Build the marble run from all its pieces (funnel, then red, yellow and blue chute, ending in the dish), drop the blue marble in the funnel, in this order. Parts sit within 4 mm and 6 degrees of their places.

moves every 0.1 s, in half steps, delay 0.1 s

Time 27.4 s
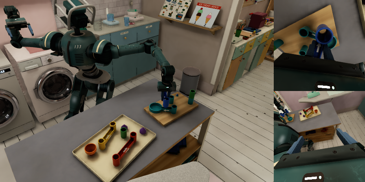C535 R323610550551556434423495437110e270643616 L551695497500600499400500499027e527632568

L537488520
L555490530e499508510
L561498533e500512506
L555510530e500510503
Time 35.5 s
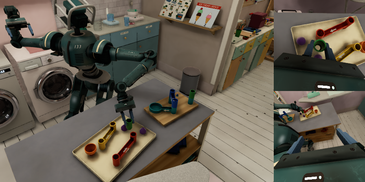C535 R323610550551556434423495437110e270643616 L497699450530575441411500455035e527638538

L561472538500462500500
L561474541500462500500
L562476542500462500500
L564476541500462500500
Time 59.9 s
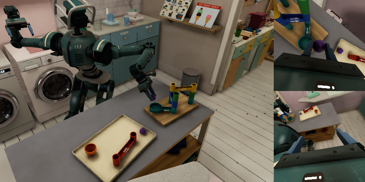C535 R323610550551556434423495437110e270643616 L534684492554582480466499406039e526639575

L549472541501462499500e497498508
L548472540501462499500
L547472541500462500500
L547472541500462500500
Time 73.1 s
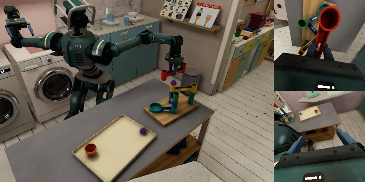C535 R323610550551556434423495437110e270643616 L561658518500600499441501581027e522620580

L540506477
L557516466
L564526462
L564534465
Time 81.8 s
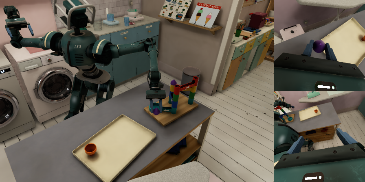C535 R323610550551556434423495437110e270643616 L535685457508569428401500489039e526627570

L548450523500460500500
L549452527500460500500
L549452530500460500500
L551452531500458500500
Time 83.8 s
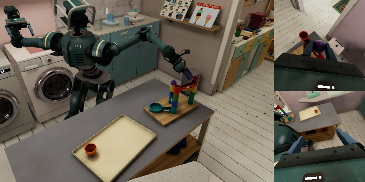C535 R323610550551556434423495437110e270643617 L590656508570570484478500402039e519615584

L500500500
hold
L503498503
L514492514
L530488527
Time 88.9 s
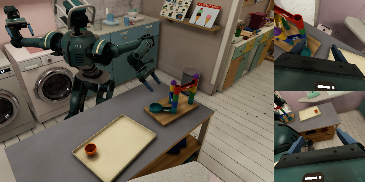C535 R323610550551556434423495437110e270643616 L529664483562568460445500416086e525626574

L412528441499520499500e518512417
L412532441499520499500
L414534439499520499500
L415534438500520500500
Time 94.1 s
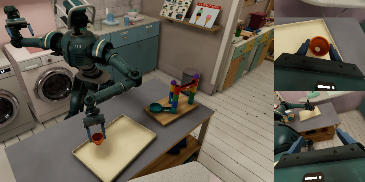C535 R323610550551556434423495437110e270643616 L458698420528564428407499463062e505652500

L586450552500478500500
L588454554500478500500
L589456555500478500500
L590458557501478499500
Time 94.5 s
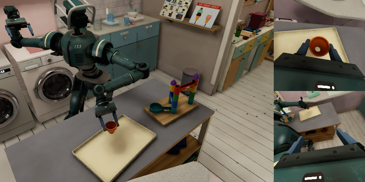C535 R323610550551556434423495437110e270643616 L476688431538564433414499449062e516645511

L590460557501480499500
L589460555500480500500
L588460557500478500500
L588460557500478500500e528472576
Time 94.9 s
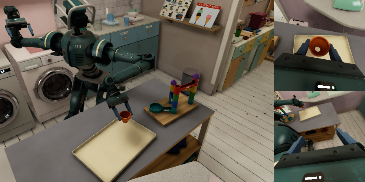C535 R323610550551556434423495437110e270643616 L494679443548564440422499437062e523636526

L589460558500478500500
L588458559500480500500
L588458559501480499500
L586458558501478499500
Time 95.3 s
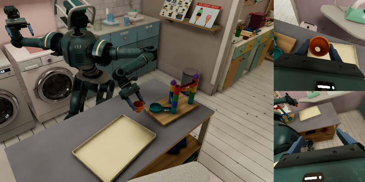C535 R323610550551556434423495437110e270643617 L513671455556564448432499427062e527631544

L586456558500478500500e506486579
L585456559500480500500
L585456559500480500500
L583454558500478500500
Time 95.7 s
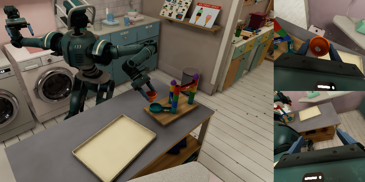C535 R323610550551556434423495437110e270643617 L531662468563564457444499417062e528627560

L582454557500480500500
L576458554500484500500
L565464545500490500500e491500548
L548472534
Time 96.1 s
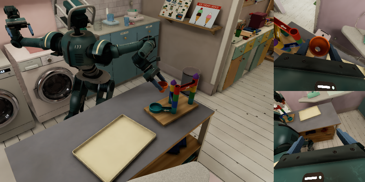C535 R323610550551556434423495437110e270643617 L546653479567564464454499411062e526626571

L531482523
L517490511501498499500
hold
hold
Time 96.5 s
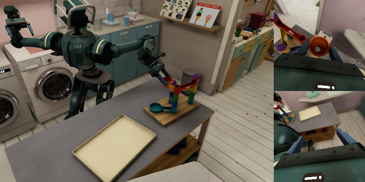C535 R323610550551556434423495437110e270643616 L551651482568564465455500411062e525626574

hold
L517496511
L537490525
L557488537497500500500
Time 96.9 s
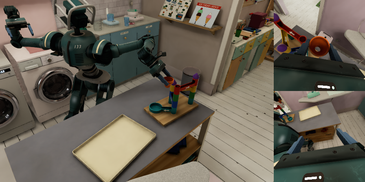C535 R323610550551556434423495437110e270643616 L554650484568564465455500411062e524626577

L565490542
L564500541
L552512535
L537526525e494522520
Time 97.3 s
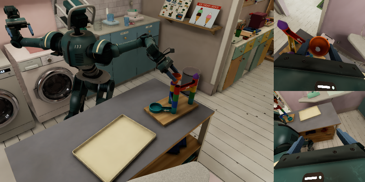C535 R323610550551556434423495437110e270643616 L567650492568564465455499411062e521627585

L523534514e497522514
L511532506
L501526501
L497522500
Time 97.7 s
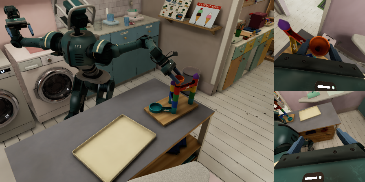C535 R323610550551556434423495437110e270643616 L570656494568564465455499411062e521631587

L500522500
L501520499501500501500
L501522499
L501524499503500503500
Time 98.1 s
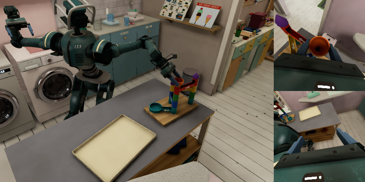C535 R323610550551556434423495437110e270643616 L570660494568564465455499411062e521631587

L503526500503500506500
L503528500
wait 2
L501514499501500504500
L500504500500500500500
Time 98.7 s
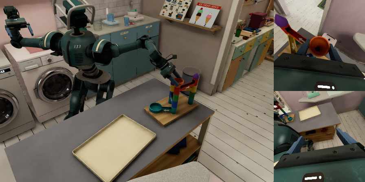C535 R322610550551555434423496437110e270643616 L570660494569564465455499411062e521631587

L500500500
L500500500500500500524
hold
hold
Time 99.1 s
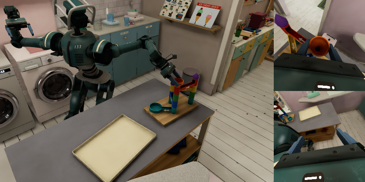C535 R323610550551556434423495437110e270643617 L570660494569564465455499411068e521631588

hold
hold
hold
L499496501
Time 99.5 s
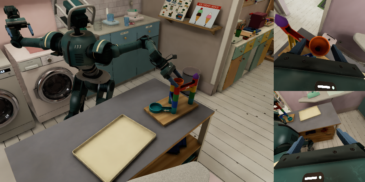C535 R323610550551556434423495437110e270643617 L570660494569564465455499411086e521631588

L493480507
L489462517e493496513
L490452533500502500500e489508523
L493452547500502500460e487538533
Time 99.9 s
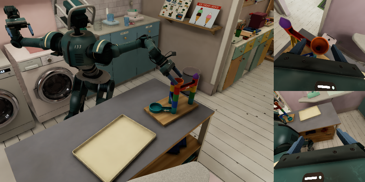C535 R323610550551556434423495437110e270643617 L568653497568564464454499411086e520631590

L501464555500508500460e490594524
L506480554500512500460e494640500
L511492554500514500461e492646480
L513500555500518500500e484640465
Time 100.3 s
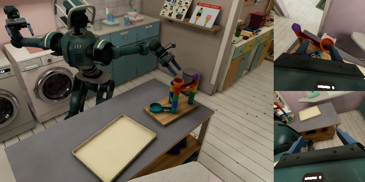C535 R323610550551556434423495437110e270643617 L569648509566563459448499415058e518655592

L517510562500522500500e477634449
L520522565500526500500e475620441
Re500502494 L521538566503530500500e472602432
L521552566503534500500e470584433
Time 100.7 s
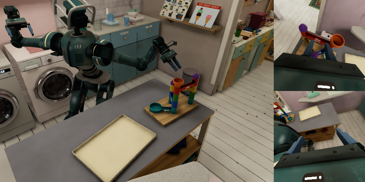C535 R323610550551556434423496437110e270643616 L573652523557564448433499426037e512680580

L520562562500536500500e473564442
L518570555500536500500e479546456
L516572550501536499500e484530467
L514570545501538499500e490516482
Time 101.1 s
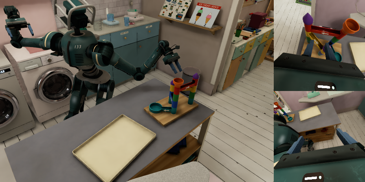C535 R323610550551556434423495437110e270643616 L576666535542563435416499445037e508691570

L511570542501538499500e496506493
L511570540501536499500e500500503
L510568538501536499500e503494511
L510568538501534499500e507488518
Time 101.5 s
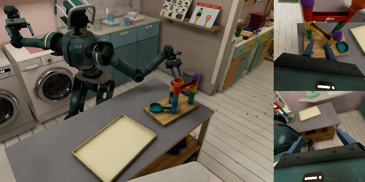C535 R323610550551556434423495437110e270643616 L579681543523563426405500470037e507691570

L508564537500530500500e508484520
L508560534500524500500e507484518
L508546525501516499500e506488511
L506534517503508500500e503496506
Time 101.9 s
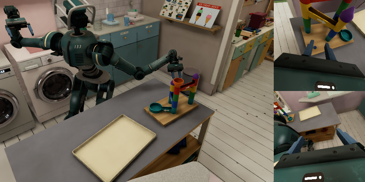C535 R323610550551556434423495437110e270643616 L580693550510563423401500487037e509688574

L503518508
hold
hold
hold
L503520492
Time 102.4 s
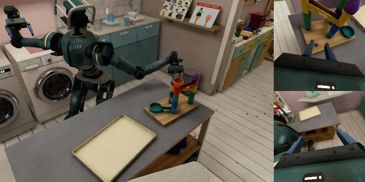C535 R323610550551556434423495437110e270643616 L581695551509564423401500488037e509688574

L504542484e493514482
L506562477e490520473
L507568473e489520472
L507564476e489516477
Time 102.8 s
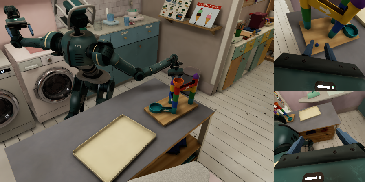C535 R323610550551556434423495437110e270643616 L582704547509564423401500488037e507692570

L504554479e492514480
L503540483e493510484
L503530489499500499473
L503516494
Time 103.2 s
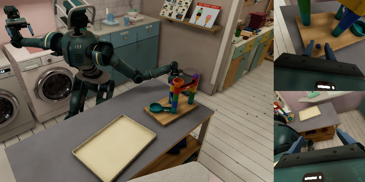C535 R323610550551556434423495437110e270643616 L582715543509564423401500488037e506694566

L500508497
hold
hold
hold
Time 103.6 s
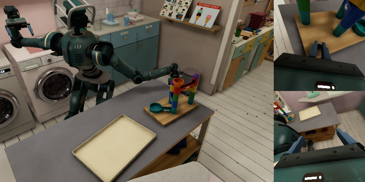C535 R323610550551556434423495437110e270643616 L583716542509563423401500488014e506694566

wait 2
L501478499
L503454497
L507426487501496499500
L509410477500492500500e518484479
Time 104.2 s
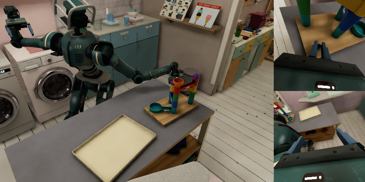C535 R323610550551556434423495437110e270643616 L583710542510563423401500488014e507692566

L509400469500486500500e517484469
L503396466500480500500e513488470
L496396467500478500500e508494489
L486394469499478501500e507492507
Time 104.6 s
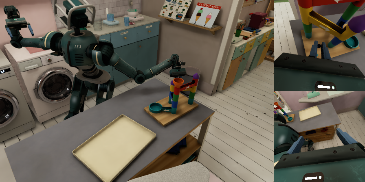C535 R323610550551556434423495437110e270643616 L584689536519564425403501476014e510690561

L480398469499478501500e508490508
L476400462497478500500e510484507
L473406450499480499500e513482501
L473412442500480500500e517478503
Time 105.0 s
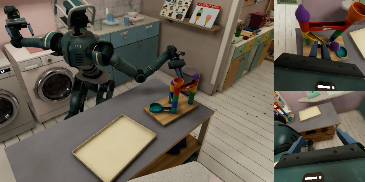C535 R323610550551556434423495437110e270643616 L580668529530563429408500461014e512687563

L472422432499480501500e520476497
L470434422499480501500e520474497
L470448411499482499500e518474493
L472464407500484500500e517476486
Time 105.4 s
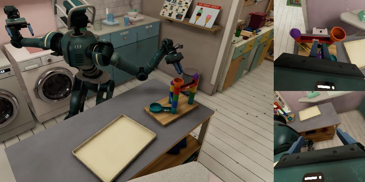C535 R323610550551556434423495437110e270643616 L574653514540564434414500448014e516682562

L476482411499488501500e513480493
L479502425e507488501
L486520452
L493526476
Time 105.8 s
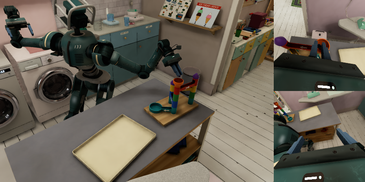C535 R323610550551556434423495437110e270643616 L569650496544563437418500443014e518679561

L499520490
hold
hold
L501500501500498500500
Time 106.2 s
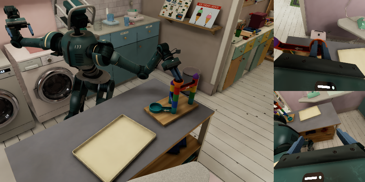C535 R323610550551556434423495437110e270643616 L568653494544563436418500443014e517681562

hold
L500500500
L499500501500500500517
hold
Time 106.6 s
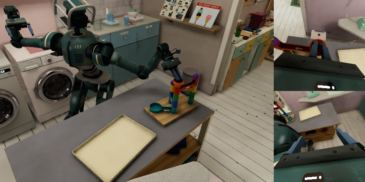C535 R323610550551556434423495437110e270643616 L568653494545563437419500442019e517681562

L500500500
hold
L500496500
L494480508
